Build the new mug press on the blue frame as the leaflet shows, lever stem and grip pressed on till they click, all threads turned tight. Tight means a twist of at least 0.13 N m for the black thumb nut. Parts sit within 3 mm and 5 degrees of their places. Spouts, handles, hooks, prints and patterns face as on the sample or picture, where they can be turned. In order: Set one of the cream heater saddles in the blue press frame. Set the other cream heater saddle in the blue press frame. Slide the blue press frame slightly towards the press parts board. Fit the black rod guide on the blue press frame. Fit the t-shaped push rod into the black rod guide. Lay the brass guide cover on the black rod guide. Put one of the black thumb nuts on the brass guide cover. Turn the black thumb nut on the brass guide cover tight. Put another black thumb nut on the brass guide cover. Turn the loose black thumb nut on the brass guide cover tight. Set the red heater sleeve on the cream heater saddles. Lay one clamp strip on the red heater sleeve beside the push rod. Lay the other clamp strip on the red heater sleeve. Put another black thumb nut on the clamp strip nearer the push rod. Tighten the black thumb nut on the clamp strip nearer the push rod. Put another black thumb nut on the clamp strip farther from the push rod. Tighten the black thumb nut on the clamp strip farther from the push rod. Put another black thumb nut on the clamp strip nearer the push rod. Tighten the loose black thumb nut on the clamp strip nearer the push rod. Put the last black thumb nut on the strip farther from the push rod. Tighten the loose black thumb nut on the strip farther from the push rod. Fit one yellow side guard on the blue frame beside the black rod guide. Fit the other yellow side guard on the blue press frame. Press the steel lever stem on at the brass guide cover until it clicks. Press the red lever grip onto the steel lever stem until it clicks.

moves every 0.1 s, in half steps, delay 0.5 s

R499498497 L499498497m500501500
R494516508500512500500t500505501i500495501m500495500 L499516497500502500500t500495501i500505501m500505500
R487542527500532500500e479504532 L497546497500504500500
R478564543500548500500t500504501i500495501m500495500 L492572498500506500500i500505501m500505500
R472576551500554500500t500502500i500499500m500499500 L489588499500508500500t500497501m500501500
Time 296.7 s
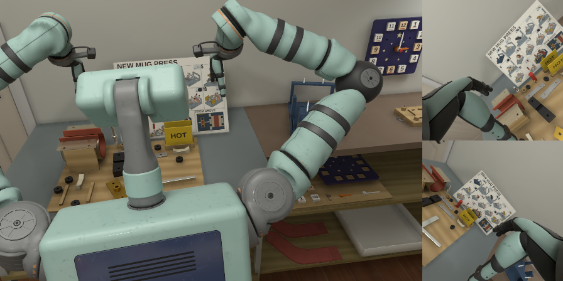C532 R502582446500600500480500598081t513490603i518589604m503590605e575567410 L409587460500600500520500402081t513510603i518411604m503410605e360577396

R473580554503558499500t500512501i500493501m500497500 L490592498500508500500t500487502i500508502m500504501
R474582552503560499500t500502500i500498500 L493590497500508500500t500498500i500502500m500502500
R475582550502558501500t500510501i500493501m500495500 L493584497500508500500t500489501i500506501m500504500
R477582551502558501500t500496499i500502499m500499500 L495576497500508500500t501480500i499513501m500508500
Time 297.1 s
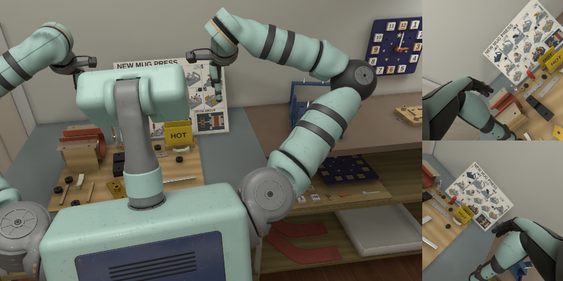C532 R501588450500600499496501600078t513494604i518584605m503585605e573567413 L408595459500600500518500402079t513506604i518416605m503415605e358580396

R477576549502556501500 L497550497500506500500t500504499i500497499m500500499
R479568545502550501500 L499518497m500498500
R487546529502534501500t500497500
R496518509500514500500 Li500496499
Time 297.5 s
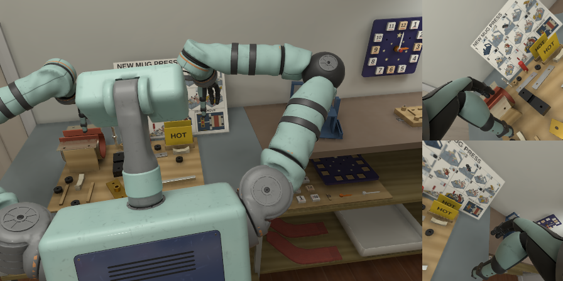C532 R494607463500600500540500592069t513500605i518580606m503583605e560567424 L406616460500600500512500401067t513499606i518421606m504418606e351591395

R503500499
R503496497502500501500 L502496496
hold
hold
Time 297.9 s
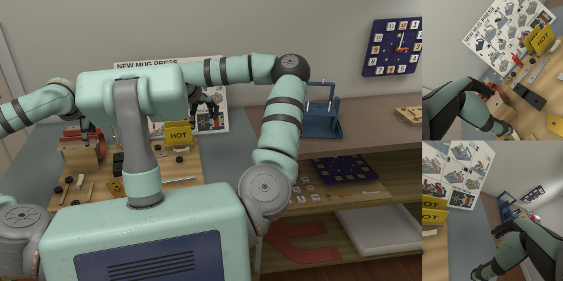C532 R490624474500600500573500569072t513497604i518581605m503582605e545571435 L405625460500600500508500400067t513499605i518420606m504419605e348598393

hold
R501496498
R502492496 L503494497
hold
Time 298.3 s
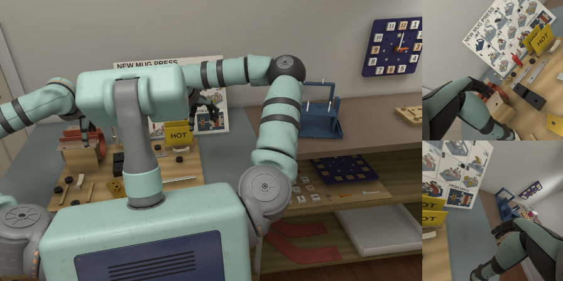C532 R489625474500600500575500566073t513496605i518582605m503582605e543572437 L406625459500600500509500400072t513503605i518418605m504418605e348598393

hold
hold
B500500502
B501503512
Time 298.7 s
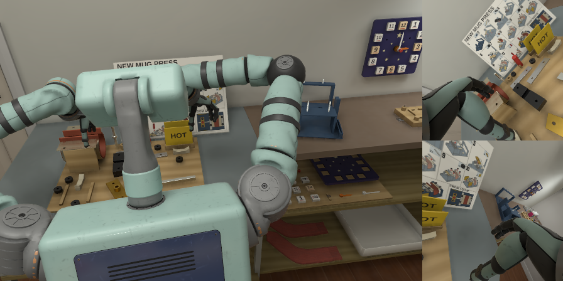C532 R489625474500600500575500566073t513497605i518582605m503582605e543572437 L406625460500600500509500400072t513503605i518418605m504418605e348598393

B503506525
B504508532
B503507527
B502504513
hold
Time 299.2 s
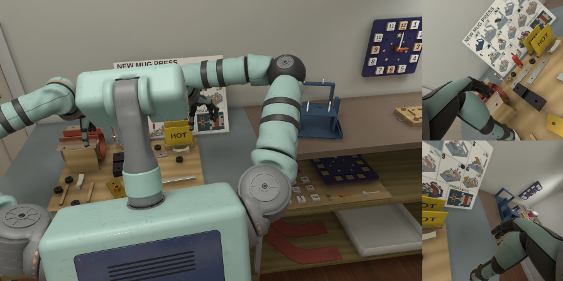C532 R489624474500600500575500567073t513497605i518582605m503582605e543572437 L405625459500600500509500400072t513503605i518418605m504418605e348598393

hold
hold
hold
hold
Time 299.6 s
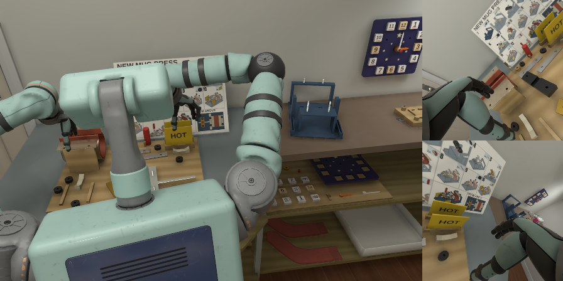C532 R474625476500600500569500572073t513497605i518582605m503582605e531572443 L392625454500600500517500401072t513503605i518418605m504418605e341598383

hold
hold
hold
R495520520500518500500 L501534498500506500500
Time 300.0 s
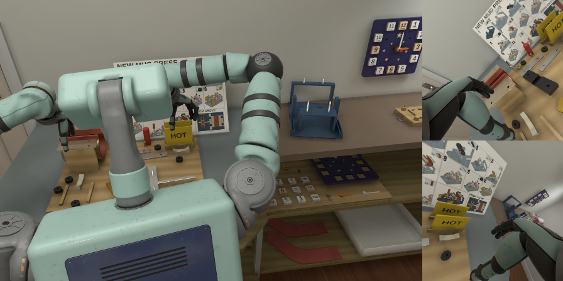C532 R474624476500600500569500573073t513497605i518582605m503582605e530572443 L392624454500600500517500401072t513503605i517418605m504418605e340597383

R488546545500536500500 L500574500500510500500
R481558560500546500500 L497594501500512500500
R479562565500552500500 L498598499500512500500
R484570554502552501500 L501588498500510500500
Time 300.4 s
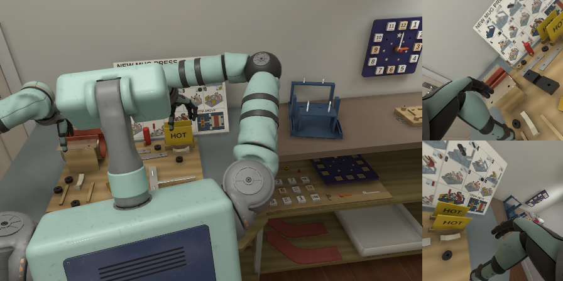C532 R473624476500600500569500573073t513497605i518582605m503582605e530572443 L391625454500600500517500401072t513503605i517418605m504418605e340598383

R491578540502548501500 L502568496
R496572522502536501500 L503536497
R498558508502522501500 L503508497
R502532501502510501500
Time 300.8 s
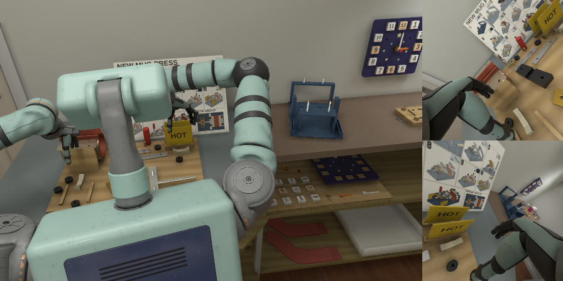C532 R471633484500600499584500555073t513497605i518582605m503582605e521577448 L391639454500600500511500401072t513503605i517418605m504418605e338606382

hold
hold
hold
R501514498 L502516501500502500500
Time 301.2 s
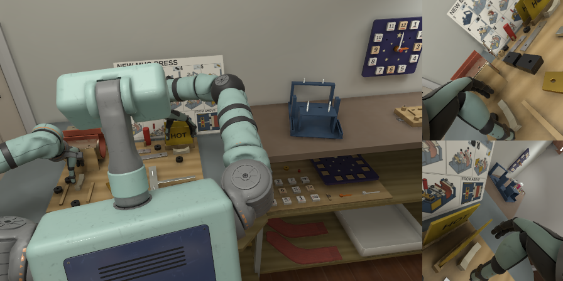C532 R468650494500600499598500522073t513497605i518582605m503582605e508590452 L391654454500600500507500400072t513503605i517418605m504418605e337614381

R503532499502500501500 L500532500
R502534501e497534507 L500534500
R503526499e495532506 L501528498
R502514496 L503514499
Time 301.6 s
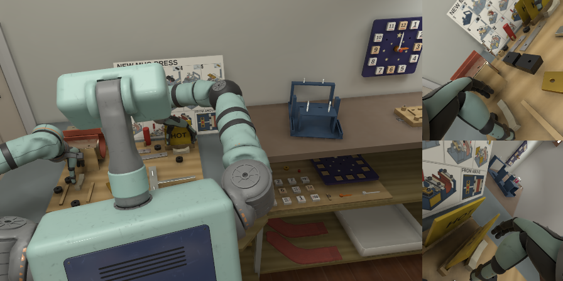C532 R468654494500600500598500518073t513497605i518582605m503582605e507593453 L391654454500600500507500400072t513503605i517418605m504418605e337614380

R502502496
hold
L501496498
Rt500502500i500496500m500497500 Lt500497500i500503500m500502500
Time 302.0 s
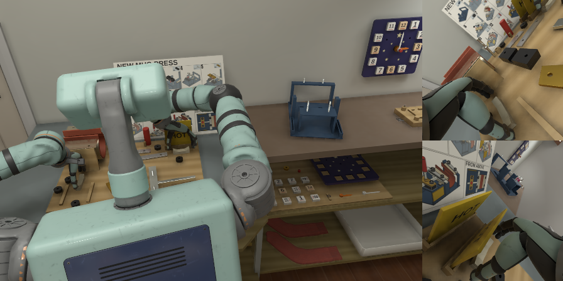C532 R468660495500600500598500518073t513497605i518582605m503582605e507597454 L391660454500600500506500400072t513503605i517418605m504418605e337618380

Rt500504500i500494500m500495500 Lt500495500i500505500m500505500
Rt500504500i500494500m500495500 Li500505500
Rt500504500i500494500m500495500 Lt500495500i500505500m500505500
Rt500504500i500494500m500495500 Lt500495500i500505500m500505500
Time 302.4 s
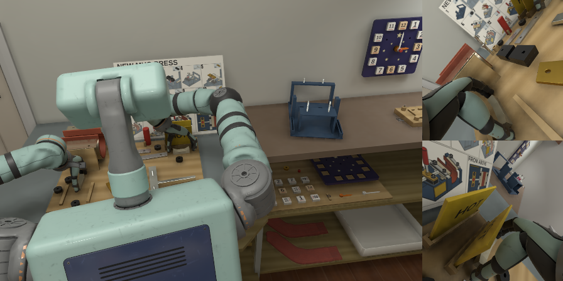C532 R468662495500600501598500518073t513497605i518582605m503582605e508599455 L391662454500600500506500400072t513503605i517418605m504418605e337619380

Rt500504500i500494500m500495500 Lt500495500i500505500m500505500
Rt500504500i500494500m500495500 Lt500496500i500505500m500505500
Rt500499500i500499500m500495500 Lt499500500i500501500m500500499
Rm500495500 Lt500495500i500503500m500501499
Rt500503500i500498500m500500499 Lt500489500i500505500m500502500
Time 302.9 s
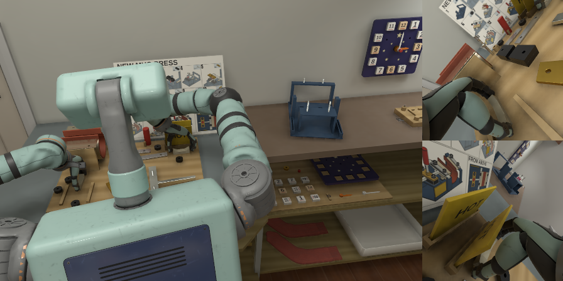C532 R468662495500600501598500518063t513501605i518575605m504577605e508599455 L391662454500600500506500400062t513498605i517423605m504423605e337619380

Rt500510500i500495500m500500499 Lt501486500i500508500m500504500
Rt500515500i500492500m500499500
Ri500491500m500496500 Li500509500m500505500
Rt501513500i500490500m500495500
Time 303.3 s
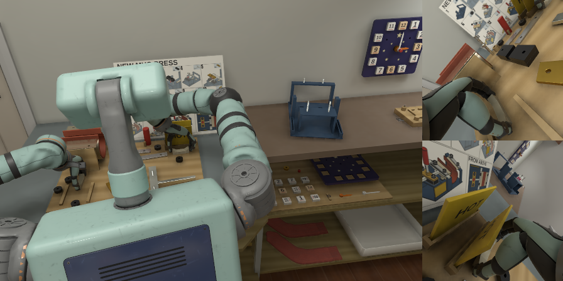C532 R468662495500600501598500518056t513502605i518571605m504571605e508599455 L391662454500600500506500400056t513496605i517427605m504427605e337619380

Lt501487499
Ri499490499
hold
R501494498 L501492498
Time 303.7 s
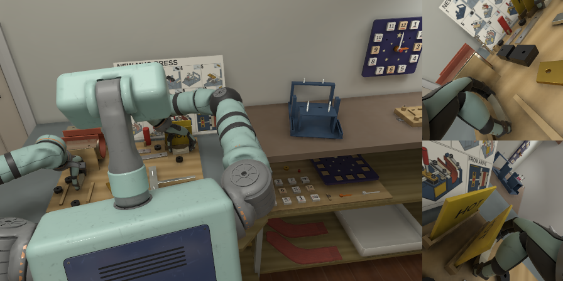C532 R468662495500600501598500518055t513504605i518571605m504572605e508599455 L391662454500600500506500400055t513494605i518427605m504427605e337619380

R501472498 L503474499
R500446496500494500500 L503450499
R490424493500478500500 L503426503
R478414490500460500500 L506408511
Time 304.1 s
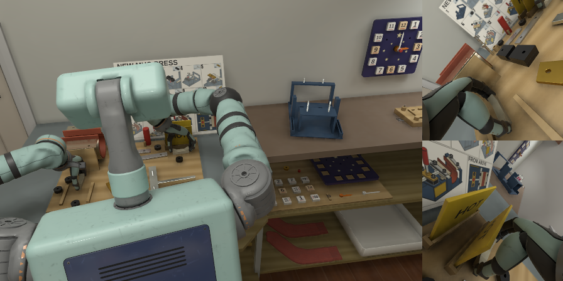C532 R468662495500600501598500518054t513504605i518570606m504571605e508599455 L391662454500600500506500400054t513494605i518427605m504427606e337619380

R470424488500448500500 L508402521
R466438489500444500500 L511406534
R463450490500444500500 L515416549500498500500
R459456488500442500500e509488495 L517424559
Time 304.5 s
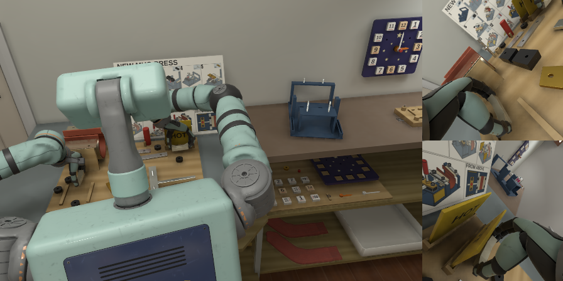C532 R468657495500600500598500520054t513504605i517570605m503571605e508595454 L391657455500600500506500400054t513494605i518427605m504427606e337616380

R456456486500440500500 L519442564
R451452486500444500500 L517460559502498501500
R450444484500456500500 L511478534
R452444485500468500500 L505492509
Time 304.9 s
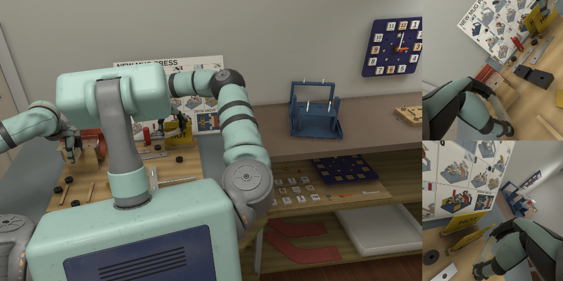C532 R461641493500600500585500553054t513504605i517570605m503571605e509583450 L392637460500600500506500400054t513494605i518427605m504427606e340606386

R470464488499484502500
R492486494501496503500
hold
R504498500500500500500
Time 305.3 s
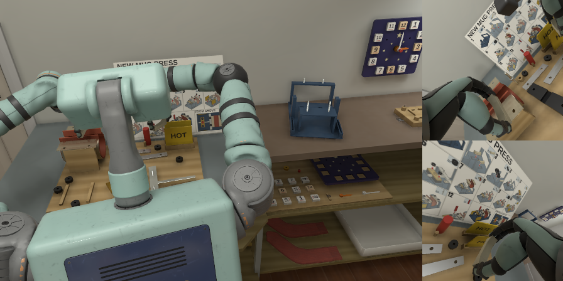C532 R451631491500600500553500585054t513504605i517570605m503571605e510579449 L396625473500600499507499400054t513494605i518427605m504427606e349601397

L501496498
hold
hold
hold
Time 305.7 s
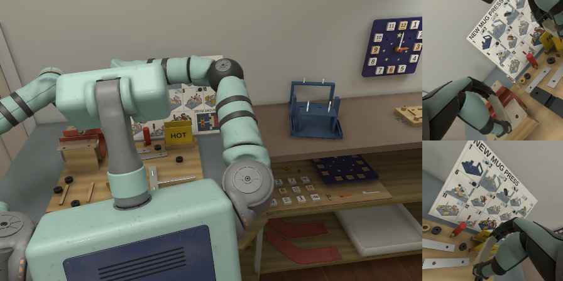C532 R444623488500600500540500592054t513504605i517570605m503571605e508576447 L396624475500600500507500400054t513494605i518427605m504427606e350601398

B500498500
B500491498
B500480495
B499470492
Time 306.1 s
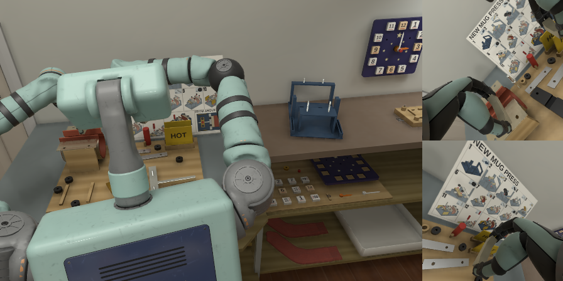C532 R444624489500600500540500592054t513504605i517570605m503571605e508576447 L396624475500600500507500400054t513494605i518427605m504427606e350601398

B499461490
B499453488
B499446486
B499440485
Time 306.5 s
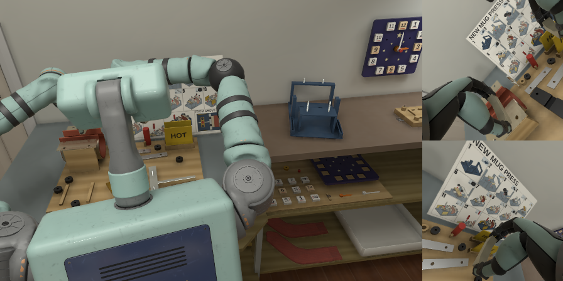C532 R445624489501600500540499592054t513504605i517570605m503571605e510576447 L397624475500600500507500400054t513494605i518427605m504427606e352601399

B499437484
B498435483
B498434483
B498435483
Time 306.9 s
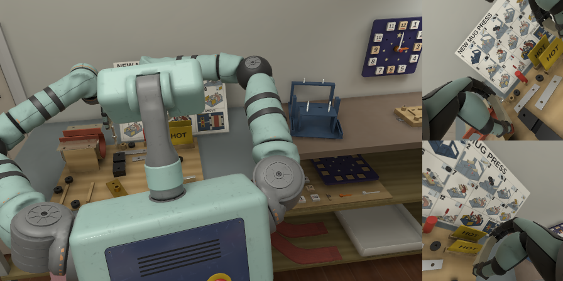C532 R467624494500600500543500590054t513504605i517570605m503571605e530576450 L419624482500600500504500400054t513494605i518427605m504427606e370601407

B499437484
B499442485
Rt499513499i500491499 B499448486
B499455488
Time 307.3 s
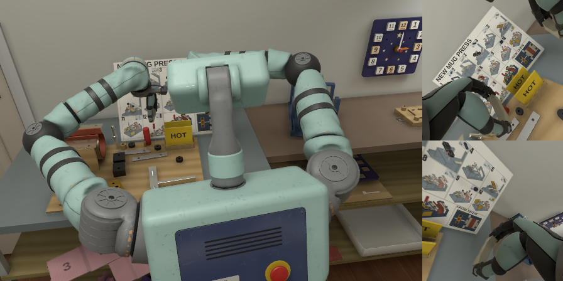C532 R502624501500600500547500588054t513504605i517570605m503571605e562576454 L453624491500600500499500400054t513494605i518427605m504427606e400601419

B499463491
B499473493
Rt502514500 B500483495
B501492498
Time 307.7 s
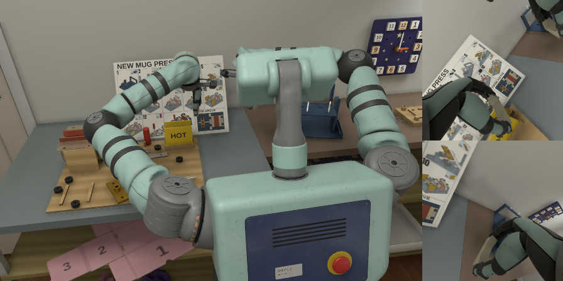C532 R538624507500600500551500586054t513504605i517570605m503571605e595576457 L488624499500600500494500400054t513494605i518427605m504427606e432601429

B504495499
B511489497
B520479495
B527470493
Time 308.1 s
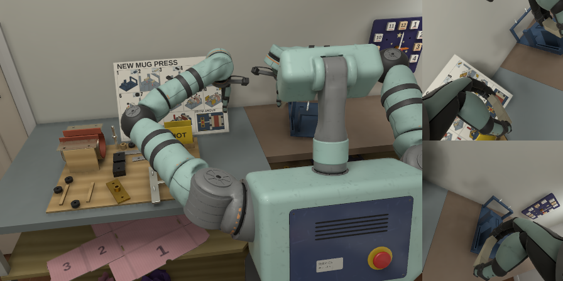C532 R560624509500600500554500584054t511503604i518569605m503571605e614576457 L510624503499600500491500400054t513494605i518427605m504427606e451601434

B533463490
B538458489
B541456489
B542455488
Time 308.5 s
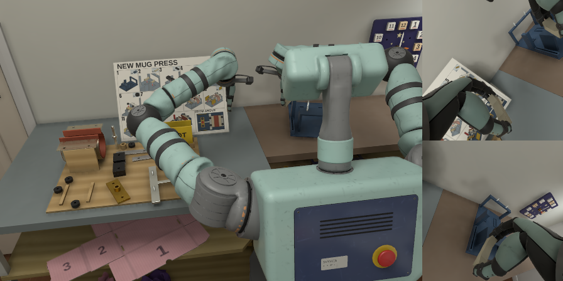C532 R562623510501600501555499584054t512503604i518570605m503571605e619576459 L513624505501600500490500400054t513494605i518427605m504427606e456601438

B541456488
B538458489
B533463490
B527470492
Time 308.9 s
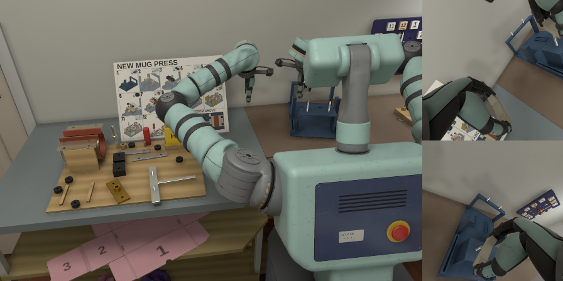C532 R583624528500600500557500582054t512503604i518570605m503571605e636576474 L533624523500600500487500401054t513494605i518427605m504427606e472601457

B520478494
B512487496
hold
hold
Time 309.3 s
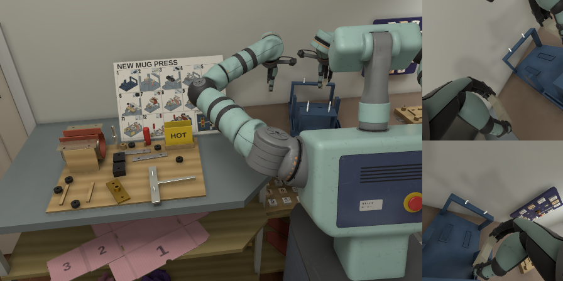C532 R606624547500600500560500580054t512503604i518570605m503571605e658576491 L556624545500600500484500401054t513494605i518427605m504427606e493601480

hold
hold
hold
R504500502
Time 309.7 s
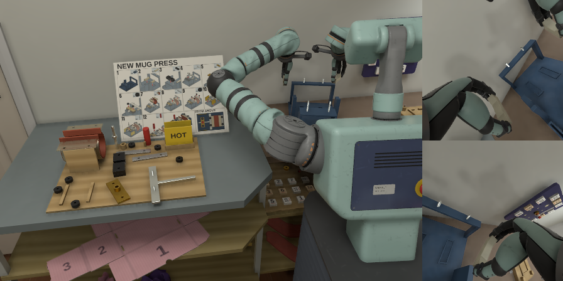C532 R619624557500600500561500579054t512503604i518570605m503571605e670576499 L570624555499600500482500402054t513494605i518427605m504427606e504601492

hold
hold
hold
hold
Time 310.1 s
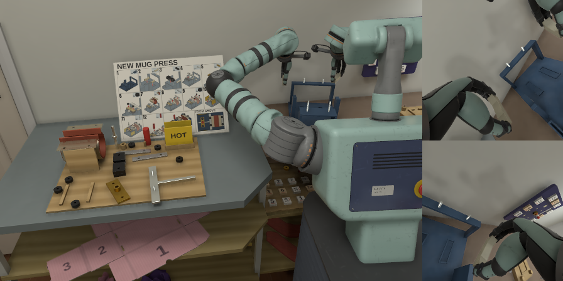C532 R618623556500600500561499579054t513503604i518570605m503571605e670576500 L568624554500600500482500402054t513494605i518427605m504427606e505601492

R522498504500486500500 L529500513
R542498508500472500500 L556506526
R552496511499468502500 L572530526
R548496511499470502500 L573556518500498500500
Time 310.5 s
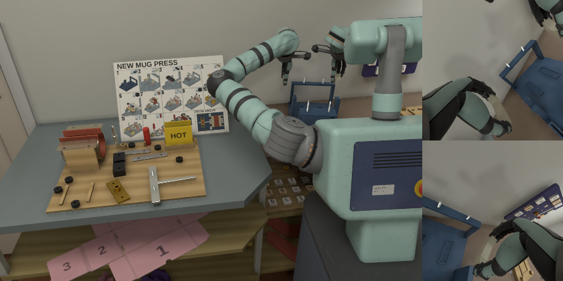C532 R619624556500600500561500579054t512503604i518570605m503571605e670576500 L569624555500600500482500402054t513494605i518427605m504427606e505601492

R526496505500482500500 L562574513
R507496499 L551584513
L539590516
L527590519
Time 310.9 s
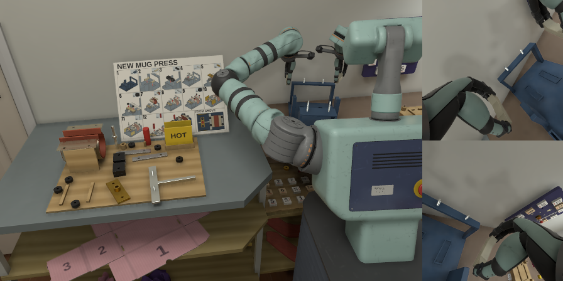C532 R623624557500600500553500585054t513503604i518570605m503571605e676577499 L574625558500600499482499402054t513494605i518427605m504427606e510601496

L516576523503500499500
L509558524
L503532512
hold
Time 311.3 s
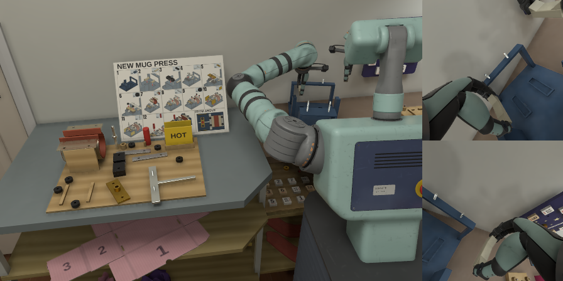C532 R629624559500600500540500592054t513503604i518570605m503571605e684579497 L589641562500600499483499401054t513494605i518427605m504427606e521609501

hold
hold
hold
Rt502514500
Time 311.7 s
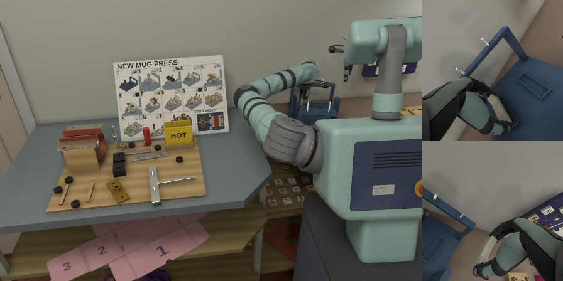C532 R629624559500600500540500592054t513503604i518570605m503571605e684579497 L593658567500600499483499401054t513494605i518427605m504427606e527620503

L499498497
R499496497 L499500497
L499502497500498500500
L501502498
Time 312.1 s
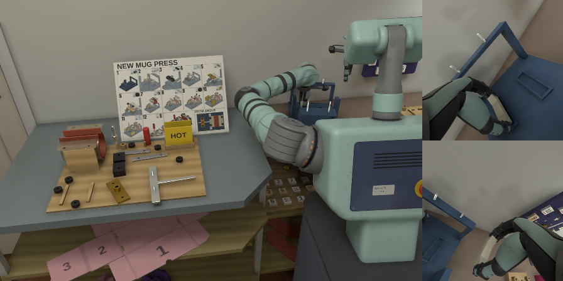C532 R629624559500600500540500592054t513503604i518570605m503571605e684578497 L593660568500600500483500401054t513494605i518427605m504427606e527621503

L501502498
L499502497
L499502497
L499502497
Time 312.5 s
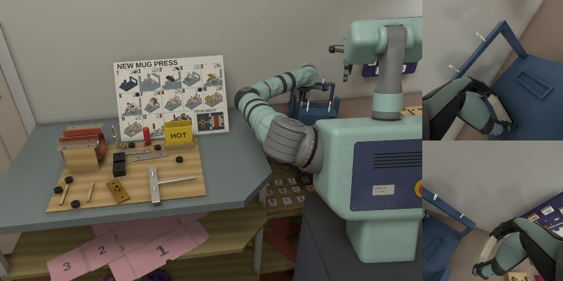C532 R629624559500600500540500592054t514503604i518570605m503571605e684578497 L593660568500600500483500401054t513494605i518427605m504427606e527621503

hold
hold
hold
L499498497
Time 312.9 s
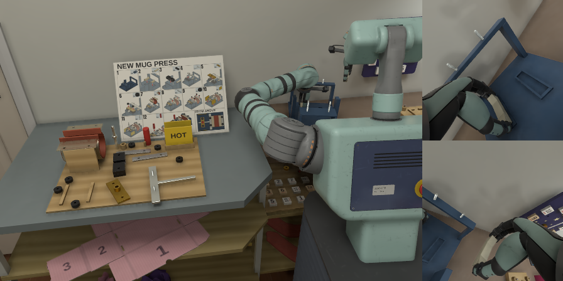C532 R629624559500600500540500592054t514503604i518570605m503571605e684578497 L593662568500600500484500401054t513494605i518427605m504427606e527621503

hold
hold
Rt500514500
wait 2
L500496496
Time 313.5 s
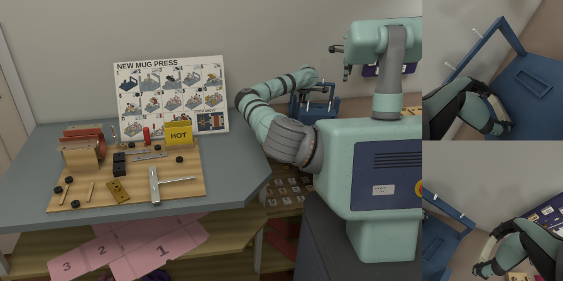C532 R629624559500600500540500592054t514503604i518570605m503571605e684578497 L593662568500600500484500401054t513494605i518427605m504427606e527622503

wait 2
L499496497t500491500i499507500m500504500
Lt500497500i500502500m500501500
Lt500501500i500499500m500499500
Lt500501500i500499500m500499500
Lt500502500i500498500m500498500
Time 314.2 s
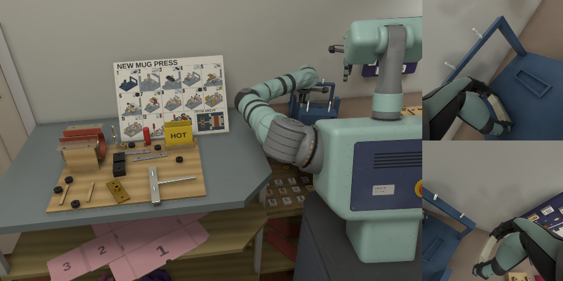C532 R629624559500600500540500592054t513503605i518570605m503571605e684578497 L593662568500600500484500401054t513494605i518427605m504427606e527622502

Lt500502500i500498500m500497500
Lt500505500i500495500m500495500
hold
Li500497500
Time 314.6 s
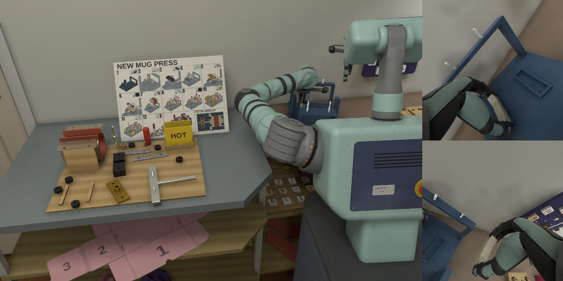C532 R629624559500600500540500592054t513503605i518570605m503571605e684578497 L593662568500600500484500401057t513495605i518426605m504426606e527622502

hold
hold
hold
L499474493
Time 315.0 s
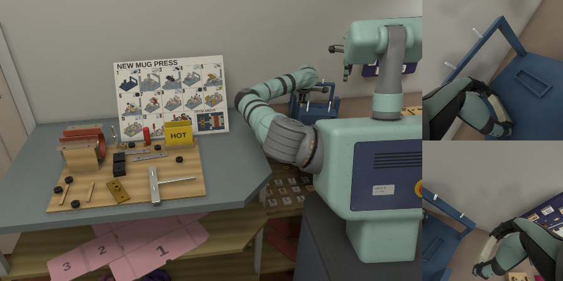C532 R629624559500600500540500592054t513503605i518570605m503571605e684578497 L593662568500600500484500401064t513498605i518422605m504422606e527622502

Rt499514500 L498450486
L491432472
L484420458
L478414457
R496498498 L470412460
R478510501500492500500 L464416455
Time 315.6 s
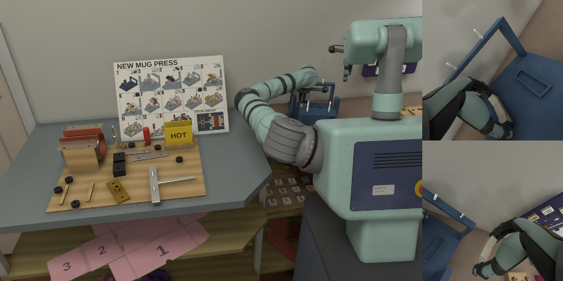C532 R629624559500600500540500592054t513503605i518570605m503571605e684579497 L593660567500600500484500401068t513501605i518421605m504420606e527621502

R457526502499482502500 L460424448
R449546496501480503500 L461438447
R449562492501480503500t502514500 L466452449
R454572499501480503500 L482470467
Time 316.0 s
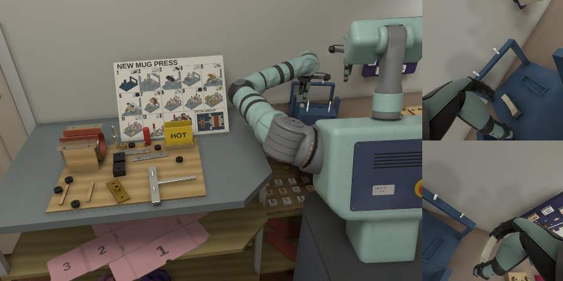C532 R629624559500600500540500592054t512503605i518570605m503571605e684578497 L590644560500600500484500401068t513501605i518421605m504420606e521612501

R464578507501484503500 L495488487
R475582515499488502500
R485580519499492502500
R493566519e489556515
